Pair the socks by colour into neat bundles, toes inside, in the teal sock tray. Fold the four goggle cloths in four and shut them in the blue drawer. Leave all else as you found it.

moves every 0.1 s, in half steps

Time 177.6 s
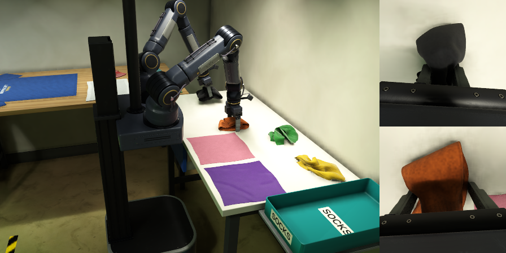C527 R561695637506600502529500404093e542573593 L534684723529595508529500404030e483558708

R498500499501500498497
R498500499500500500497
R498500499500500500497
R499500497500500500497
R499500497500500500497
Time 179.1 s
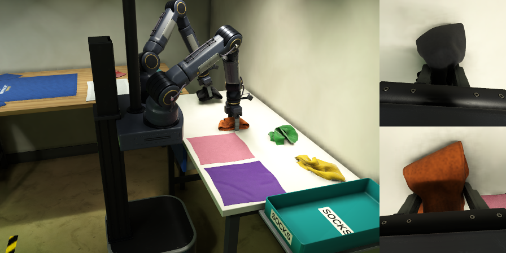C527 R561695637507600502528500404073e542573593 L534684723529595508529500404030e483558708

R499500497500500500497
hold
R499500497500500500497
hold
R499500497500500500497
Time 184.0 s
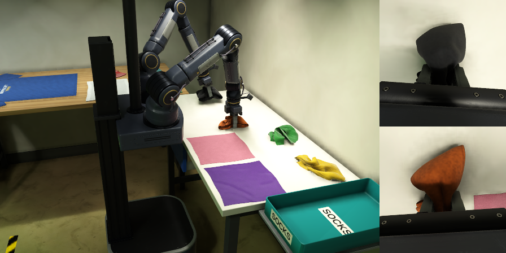C527 R561694637507600501528499404022e542572593 L534684724529595508529500404030e483558708

R499476497503500499497
R499472497
R498472499500500500500
R498474499500500500497
R498474499
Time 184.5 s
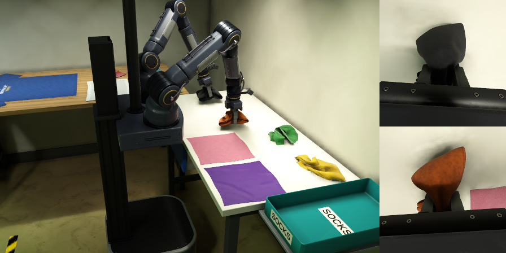C527 R561688637507600502528500404020e540568590 L534684723529595508529500404030e483558708

R499478497
R499484497
R499492497
hold
hold
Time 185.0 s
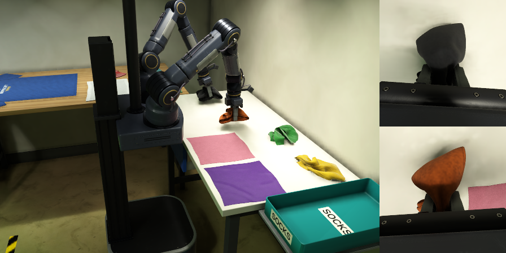C527 R561684637507600502529500404020e539566588 L534684724529595508529500404030e483558708

R498492499 L499492497
R498482499e501496489 L499482497
R498474499 L499472497
R499468497 L499468497
R499466497 L499466497
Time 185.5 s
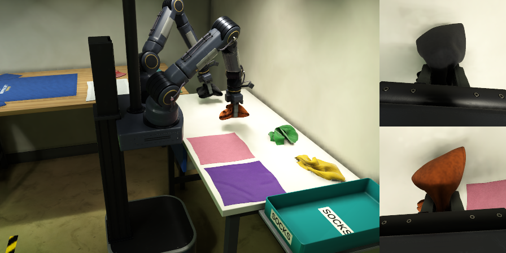C527 R561678637507600502529500404020e538563585 L534678723529595508529500404030e480555707

R499466497 L498464499
R498472499 L498470499
R498480499 L499480497
R499488497 L499490497
R499496497 L499496497
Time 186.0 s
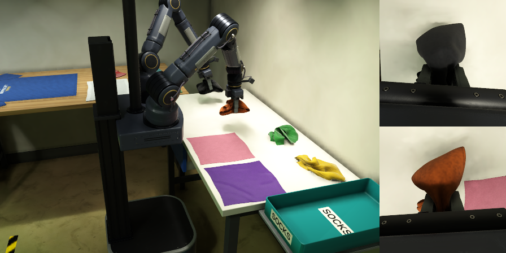C527 R561673637507600502529500404020e536560583 L534673723529595508529500404030e476551705

hold
hold
hold
B499495500
B498487500
B497478500
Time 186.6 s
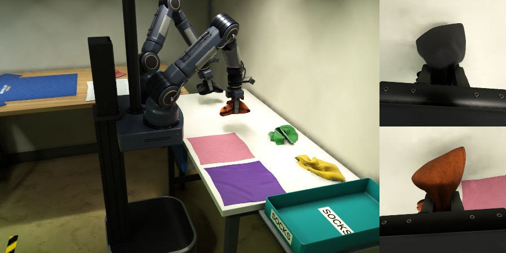C527 R561673634507600502528500404020e536560580 L534673720529595508529499404030e476551702

B495469500
B494461500
B493454500
B492447500
B491442500
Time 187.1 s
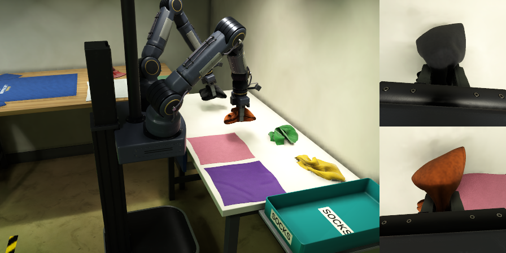C527 R564673612507600502528500404020e539560557 L537673698529595508529500404030e479551680

B490438500
B490436500
B490433500
B490433500
B489434500
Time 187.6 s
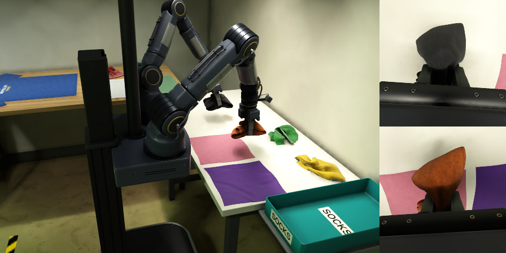C527 R570673572507600502528500404020e544560522 L543673659529595508529500404030e484551644

B489435500
B491439499
B492443500
B492450500
B493456500
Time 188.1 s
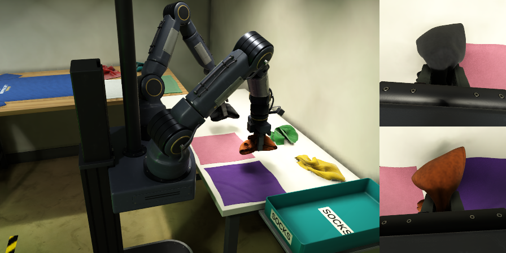C527 R574673540507600503528501404020e549560489 L547673627529595509529500404030e488551611

B494464500
B495472500
B497481500
B499489500
hold
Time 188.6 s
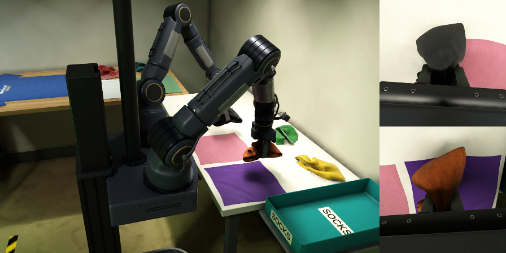C527 R575673529507600503528501404020e550560475 L548673615529595509529500404030e490551597

hold
hold
hold
hold
hold
hold
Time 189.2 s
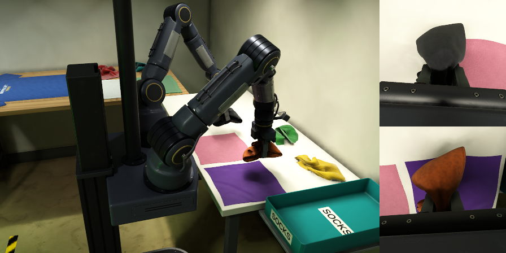C527 R575673529507600502528500404020e550560475 L548673616529595508529500404030e490551597

R510496482 L499498493
R522494464 L501496485
R537492445 L504496475
R547492434 L505496471
R554492429501500498500 L506496467
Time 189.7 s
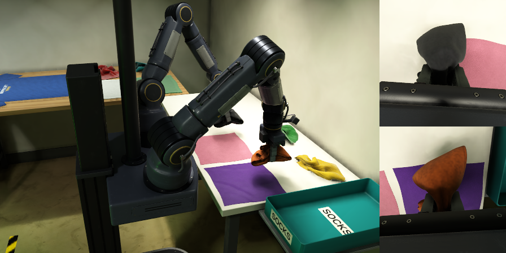C527 R583672519507600502528500404020e552560467 L549673611529595508528500404030e492550594

R558494431 L506496464
R559494434499500497500 L507496463
R560496435499500497500 L508496464
R564496437 L508496461
R565496442501500498500 L508496461
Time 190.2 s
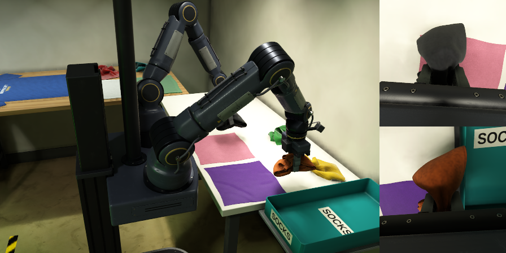C527 R600671501508600503529500404020e555562455 L552672601529595508529500404030e496548587

R569496444500502496500 L509496459
R568498446500502496500 L509498459
R569500449500500496500e521532470 L510498460
R571500452500500496500 L510498460
R569500460500500496500 L509498462
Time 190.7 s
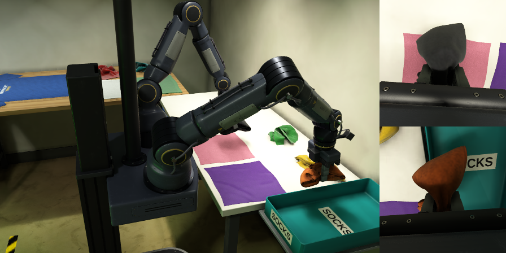C527 R618670488511599503528500404020e560569446 L555672591529595508529500404030e501547579

R568502466501500494500 L508498464
R568506471502500492500 L506500467
R572508473502500492500 L506500467
R573510474502500492500 L508498464
R570514476501500494500 L509498462
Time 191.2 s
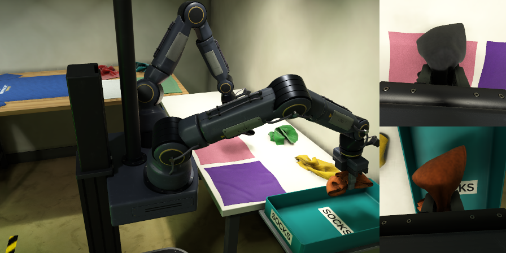C527 R640673479517598505528500404020e566580445 L558672581529595508529500404030e505546570

R559524480501500494500 L509498457
R545534484 L510498456
R526538489 L509498462
R510540494501500498500 L507498474
R501540498 L502500483
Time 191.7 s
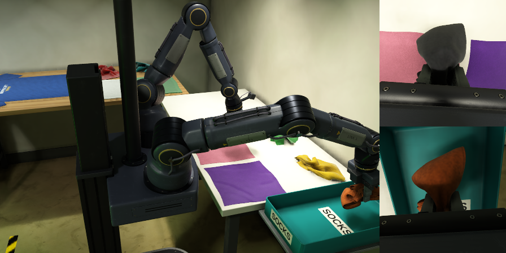C527 R651682475519598506528500404020e571593447 L561671570529595509529500404030e507546561

R500542500 L501500485
R501542498 L503498486
R499542497 L501498489
R498532499 L500498491
R497522501 L499500493
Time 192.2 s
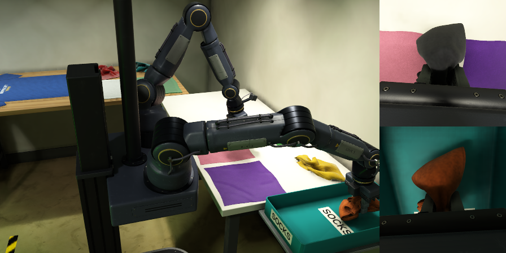C527 R652694474520598506528500404020e573601448 L562671567529595508529500404030e508546559

R499510502
hold
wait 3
R497498501
hold
R496496503 L496500503
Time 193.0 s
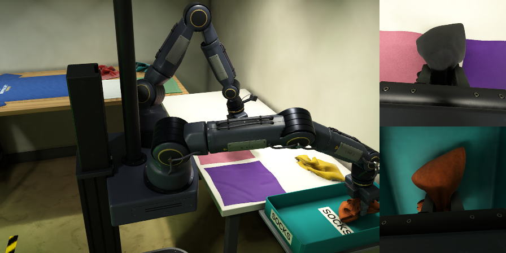C527 R652695474520598506528500404020e574602448 L562672567529595508529500404030e508546558

hold
R497498501
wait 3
R497502501
R497506501499500502500
R500512500498500504500
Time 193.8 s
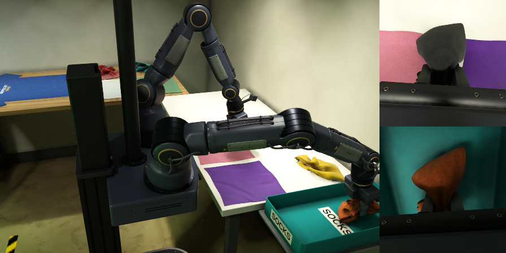C527 R652696474519598506528500404020e574603449 L562672567529595508529500404030e508546558

R499516502500500504500
R499518502500500504500
R500516500498500504500
R500512500
R497508501499500502500
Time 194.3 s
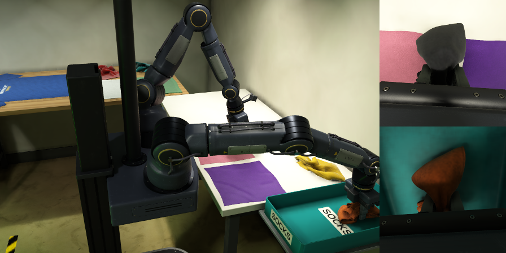C527 R652701475516599505528500404020e575610451 L562672567529595508529500404030e508546558

R498504499
R497502501
hold
hold
R497502501500500500535
hold
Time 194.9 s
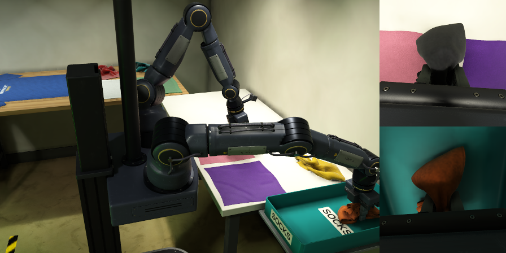C527 R652702475515599504528500404020e575611452 L562672567529595508529500404030e508546558

R497500501
hold
hold
hold
R497500501500500500540
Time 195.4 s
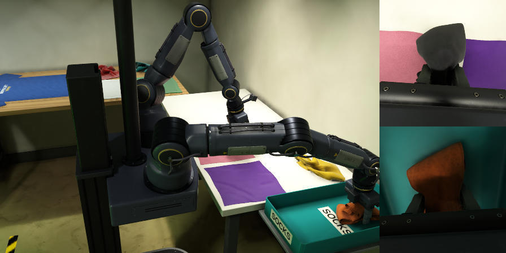C527 R652701475515599505528500404061e575611452 L562672567529595508529500404030e509546558

R497500501500500500540
R497500496500500500540
R498500499500500500527
R496500503
hold
hold
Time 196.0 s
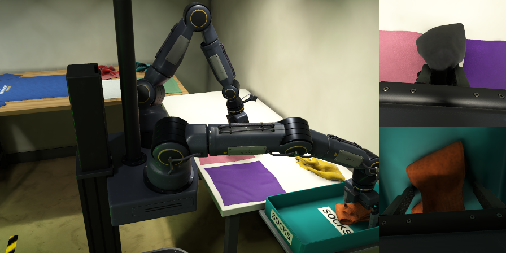C527 R652702475515599504528500404110e575611452 L562672567529595508529500404030e509546558

hold
R496492498
R496480500
R496466500501500498500
R494456499
R495452497501500498500
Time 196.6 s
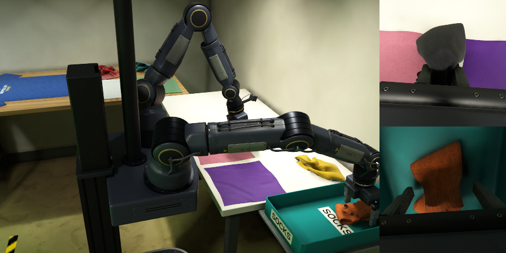C527 R652696474515599505529500404110e574605450 L562672567529595508529500404030e508546558

R494454499
R493456501
R493456501501500498500
R494464499
R496474500
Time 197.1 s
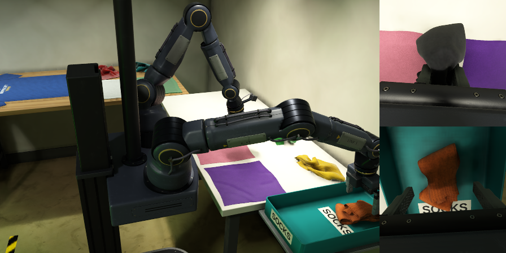C527 R650684474517598505528500404110e572595448 L562672567529595508529500404030e508546558

R497486501
hold
hold
R491486488498504499493e496490486 L504498484
R483470473498506499479 L511496463
